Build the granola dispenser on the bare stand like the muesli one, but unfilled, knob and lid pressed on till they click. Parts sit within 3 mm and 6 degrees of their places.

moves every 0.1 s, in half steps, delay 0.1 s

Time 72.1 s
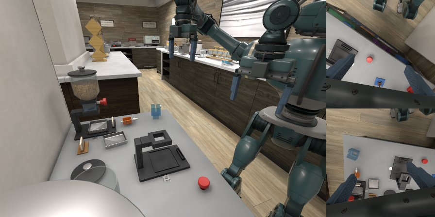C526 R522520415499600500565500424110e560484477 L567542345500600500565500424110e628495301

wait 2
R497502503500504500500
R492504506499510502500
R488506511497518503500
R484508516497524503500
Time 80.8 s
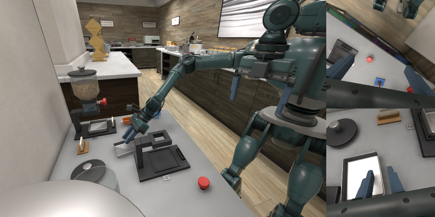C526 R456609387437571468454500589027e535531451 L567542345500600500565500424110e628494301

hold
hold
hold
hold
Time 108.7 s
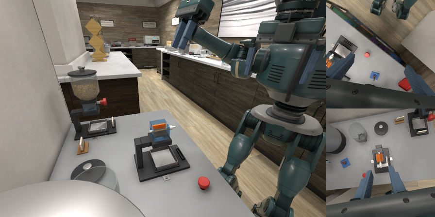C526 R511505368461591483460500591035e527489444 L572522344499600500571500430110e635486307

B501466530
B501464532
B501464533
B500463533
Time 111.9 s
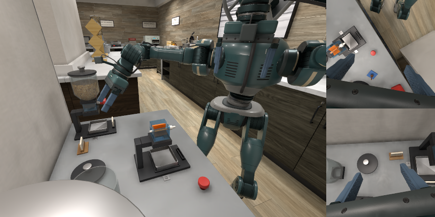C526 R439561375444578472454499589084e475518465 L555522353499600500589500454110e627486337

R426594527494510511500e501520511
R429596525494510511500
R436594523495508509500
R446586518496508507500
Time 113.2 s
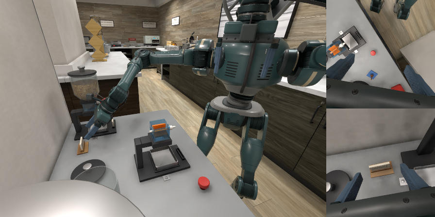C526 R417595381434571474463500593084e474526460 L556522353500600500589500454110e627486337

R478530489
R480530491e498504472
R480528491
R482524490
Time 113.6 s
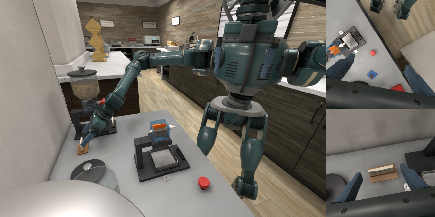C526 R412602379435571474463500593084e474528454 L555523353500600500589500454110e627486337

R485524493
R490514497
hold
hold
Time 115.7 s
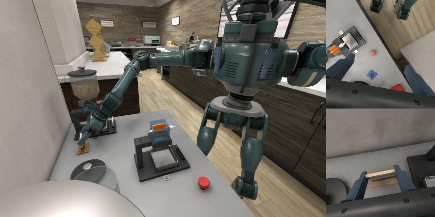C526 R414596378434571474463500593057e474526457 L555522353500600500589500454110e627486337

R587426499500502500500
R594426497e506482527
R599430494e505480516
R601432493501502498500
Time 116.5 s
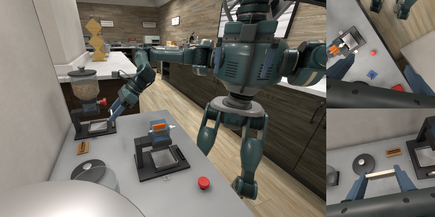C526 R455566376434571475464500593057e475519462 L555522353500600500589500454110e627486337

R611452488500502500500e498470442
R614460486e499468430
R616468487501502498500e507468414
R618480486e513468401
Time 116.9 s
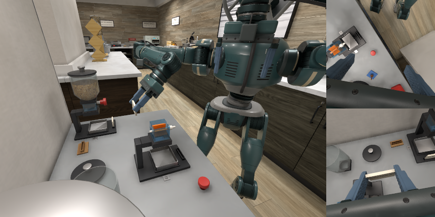C526 R479556373434571475465500594057e475513447 L555522353500600500589500454110e627486337

R619490482500502500500e525452388
R617512481500502500500e543434379
R613534482e563428375
R594562482503502499500e565460384
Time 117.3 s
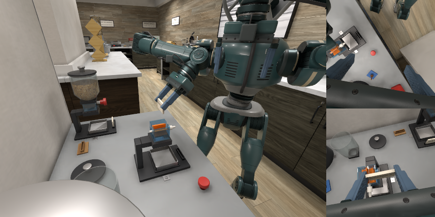C526 R505556370433570476466500594057e484500422 L555522353500600500589500454110e627486337

R573586483501504498500e555512396
R549606486e538552416
R529614488e527566437
R509610490e517570459
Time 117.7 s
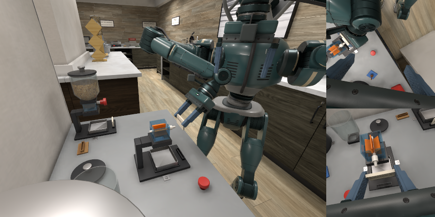C526 R519576366433571478468500595057e493508403 L555522353500600500589500454110e627486337

R501602492500500500500e509572473
R496578494e502560488
R494550498
R498524499
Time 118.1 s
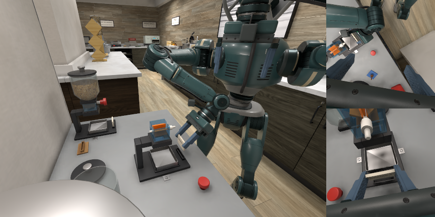C526 R519596365433571478469500595057e494520399 L555522353500600500589500454110e627486337

hold
R500500500
hold
R500502500
R502510501499500497500
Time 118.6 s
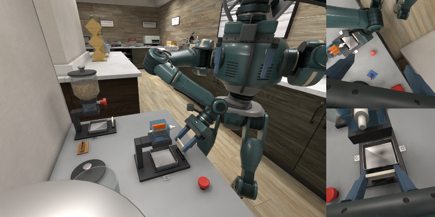C526 R519598365433571478468500595057e494521399 L555522353500600500589500454110e627486337

R504520499497500497500
R502524501496500499500
R500522500
R500518500
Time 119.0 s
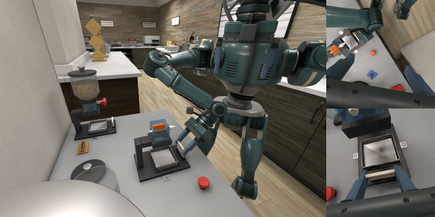C526 R519602365434571476469502595057e495524398 L555522353500600500589500454110e627486337

R500516500
R500510500
hold
hold
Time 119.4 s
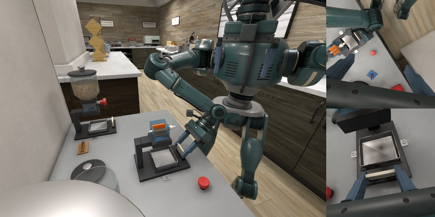C526 R519604364433571476468502595057e495525398 L555522353500600500589500454110e627486337

R500500500500500500500
hold
hold
hold
R500500500500500500519
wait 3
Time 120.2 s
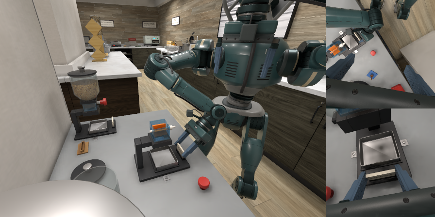C526 R519604364434571476468502595070e495525398 L555522353500600500589500454110e627486337

hold
hold
R504494501
R511478504501500498500
R520460509
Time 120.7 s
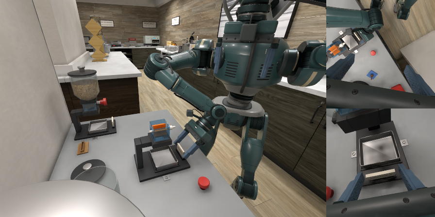C526 R520603365434571477468502595076e495525398 L555522353500600500589500454110e627486337

R524446516501496498500
R523430520503486497460
R514410521508470494500e471426539
R500396513513456492500e453408575
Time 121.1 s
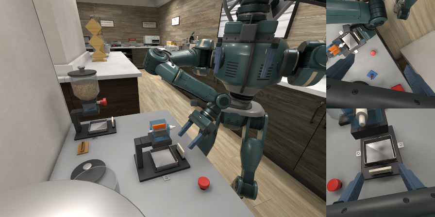C526 R525589368438573473461501592071e492514402 L555523353500600500589500454110e627486337

R481396488516446488500e445414612
R466402462517440487500e444434635
R452410440515438486500
R444428427516442488500
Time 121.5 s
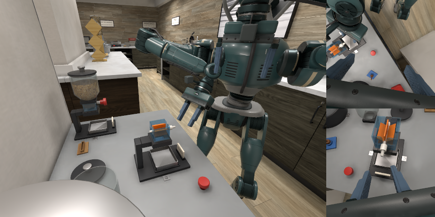C526 R520567364459582460427497568036e481500428 L555522353499600500589500454110e627486337

R437444415514442490500
R434462411514446490500
R428476410511454491500e502504488
R426492409508462494500
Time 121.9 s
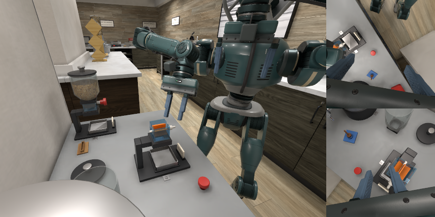C526 R506555346484589457406499533036e479501434 L555522353500600500589500454110e627486337

R422508410505474497500
R420524409504486499500
R423540412
R426552417
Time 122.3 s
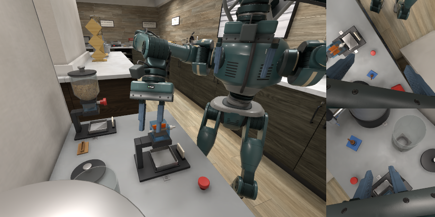C526 R488557326493591459402501518036e482506421 L555522353500600500589500454110e627486337

R434560426
R446560439
R464550457
R479534474
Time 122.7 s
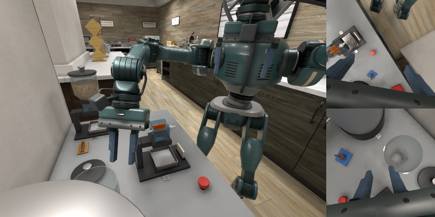C526 R475569311493591459402501518036e488515407 L555523353500600500589500454110e627486337

R493518489
R499508497
hold
hold
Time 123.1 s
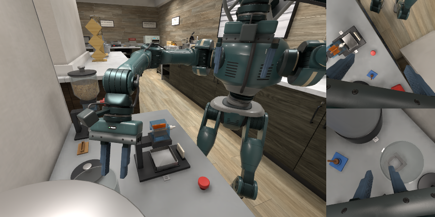C526 R473572309493591459402500518036e489516405 L555522353500600500589500454110e627486337

hold
R502516492
R503532484500502500500
R501542484
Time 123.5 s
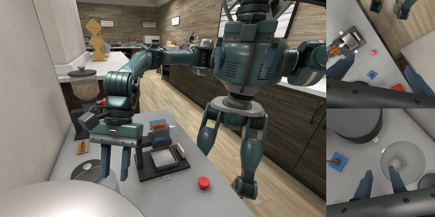C526 R473575307492591459402500518036e491518403 L555522353500600500589500454110e627486337

R499540485
R498538487
R499532489
R497520495
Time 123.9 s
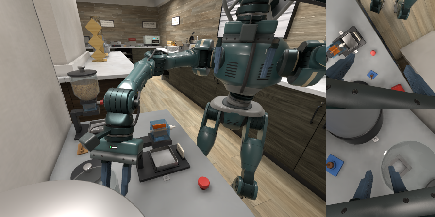C526 R473584304492591459402500518036e494523399 L555522353500600500589500454110e627486337

R499506497
hold
hold
R500500500499500502464
hold
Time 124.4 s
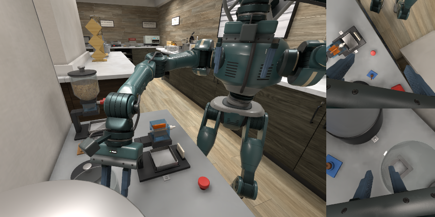C526 R473585304492591459402500518036e494524399 L555522353500600500589500454110e627486337

hold
hold
hold
hold
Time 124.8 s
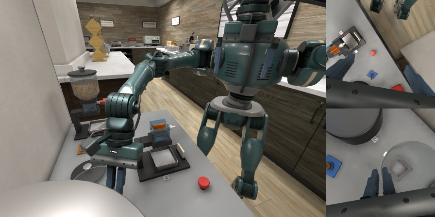C526 R473585304492591459402499518004e494524399 L555522353500600500589500454110e627486337

hold
hold
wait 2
R500480500500500500500
R501456503500498500500
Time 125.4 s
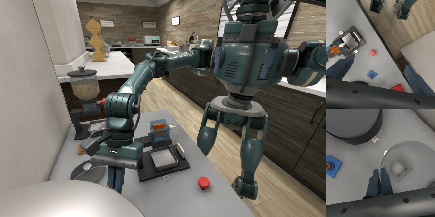C526 R473584304492591459402500518004e494523399 L555522353500600500589500454110e627486337

R507426511500486500500
R514408521500472500500
R518396535500458500500
R524396548500450500500e471450550
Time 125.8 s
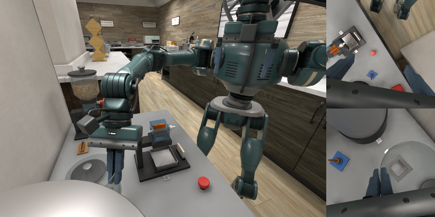C526 R475568307498591458400500504004e489515406 L555522353500600500589500454110e627486337

R529402560500444500500
R532412569500440500500
R534422576500438500500
R537434579502440501500
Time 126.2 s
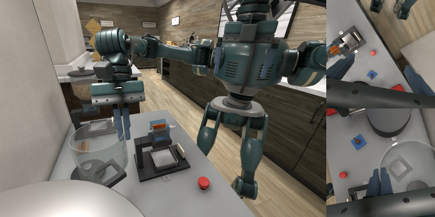C526 R481547321516591461407499462004e483507418 L555522353500600500589500454110e627486337

R540444584502438501500
R541450589501436498500
R539462593501438498500
R541470595500440500500
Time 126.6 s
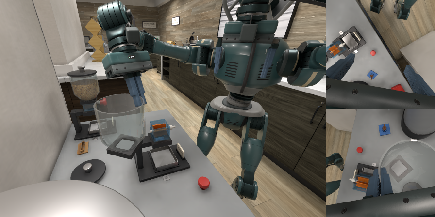C526 R490536340532591472434500425004e479506429 L555522353500600500589500454110e627486337

R540482597500440500500e486500550
R538494592502444501500e489502547
R528504570503456499500
R519510546501470498500
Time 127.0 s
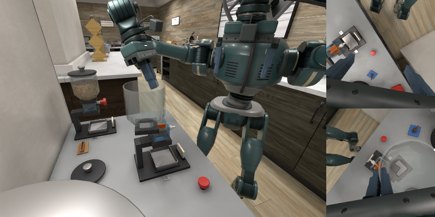C526 R498533360539591488471500404004e477507438 L555523353500600500589500454110e627486337

R509510524500484500500
hold
hold
hold
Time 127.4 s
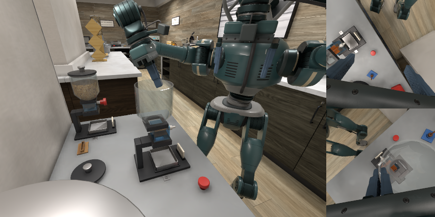C526 R499534364541591492481500402004e476508440 L555522353500600500589500454110e627486337

R504500506503502497500
R509500511508502494500
R510498514511502493500
R508500513511502493500
R506506508508500496500
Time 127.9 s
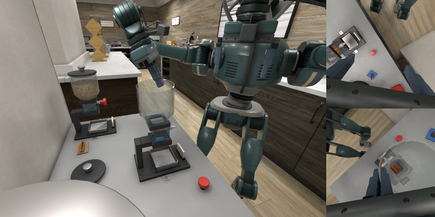C526 R501534367544590497480507402004e476508439 L555522353500600500589500454110e627486337

R503512503
R502510501
R499504502
R501500504
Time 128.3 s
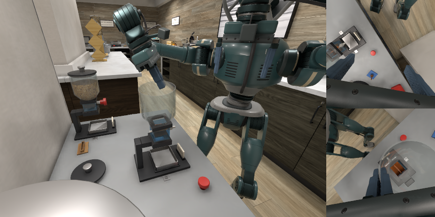C526 R502537367545589500480510403004e476509440 L555522353500600500589500454110e627486337

R502500507
R504500508497500501500
R504502506
R504506508493500502500
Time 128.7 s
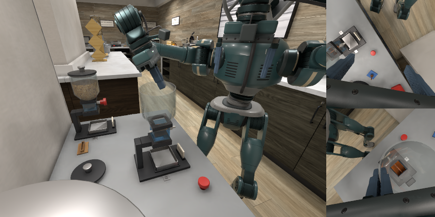C526 R502537369545589499480509402004e476509441 L555522353500600500589500454110e627486337

R505510510491500503500
R506512513488500505500
R506514508488500505500
R503512503
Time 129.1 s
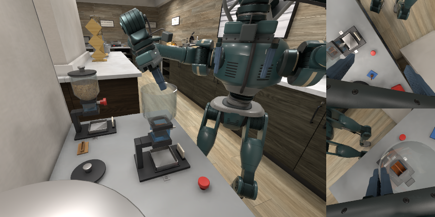C526 R503539371542591492480501402004e475511447 L555522353500600500589500454110e627486337

R500510500
hold
R500502500
hold
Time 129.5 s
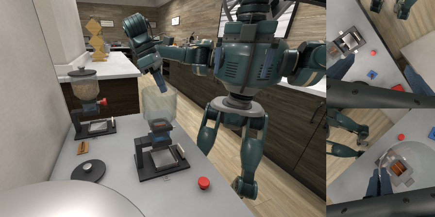C526 R503541371541591491480500402004e475512448 L555522353500600500589500454110e627486337

hold
R500502500500500500517
hold
hold
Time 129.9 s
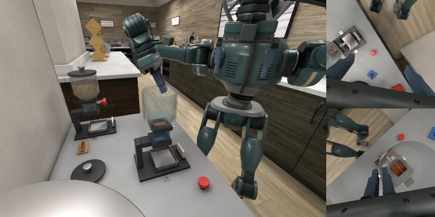C526 R503541371541591491480500402018e475512448 L555522353500600500589500454110e627486337

hold
R497490501
R491470501
R480454502500504500500
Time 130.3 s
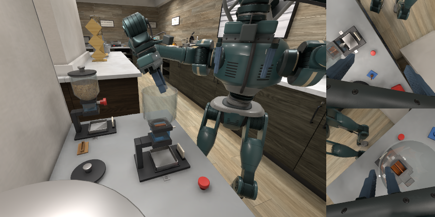C526 R503539371541591491480500402021e475511448 L555522353500600500589500454110e627486337

R470444503500510500500
R446460499498524499535e501488515
R414492493494546498500e498500531
R395528485493560496500e497516541
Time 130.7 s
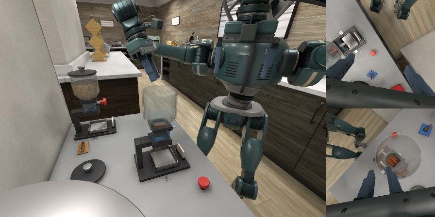C526 R491531371539590481461498408035e475509451 L556522353499600500589500454110e627486337

R395556479493564496500
R406574474494564498500
R410582473494566498500
R414588472492568498500
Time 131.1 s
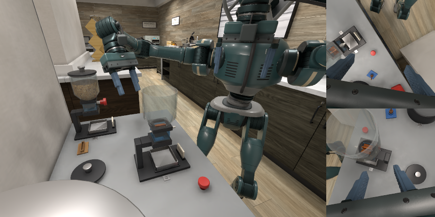C526 R469546366528588461422496437056e475515457 L555522353499600500589500454110e627486337

R419590470492566498500
R422596468492564498500
R426598468492564498500
R430598469492562498500
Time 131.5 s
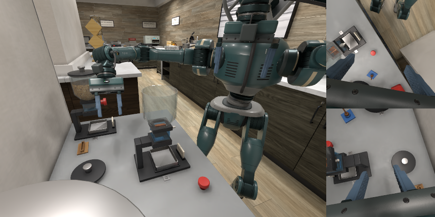C526 R452566359507585447402497482056e474520458 L555522353500600500589500454110e627486337

R435598466492558498500e497516472
R444598465494552498500e498516460
R450596465496546499500e500522448
R461578471496536499500e501520450
